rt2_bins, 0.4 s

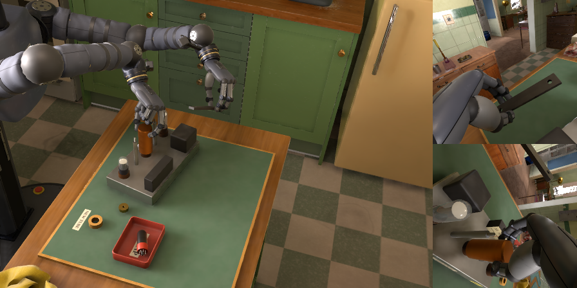R 535 -117 147, -14 -48 -86, 96 -28 0, 34, tips 15 20 124, 24 70 125, 6 69 125, -10 42 56, -22 41 51. L 716 -16 197, -1 -52 -86, -86 45 -26, 15, tips 14 -32 124, 23 -62 126, 6 -63 125, -10 -43 55, -22 -42 51. Camera 881 -1162 1073, -10 74 -66, 98 19 7

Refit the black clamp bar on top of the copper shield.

0 128 128 117 128 128 128 202 128 128 128 128 128 128 128 128 128 128 128 128 128 128 128 128 128 128 128 128 128 254 128 128 128 128 128 128 128 128 128 128 128 128 128 128 128
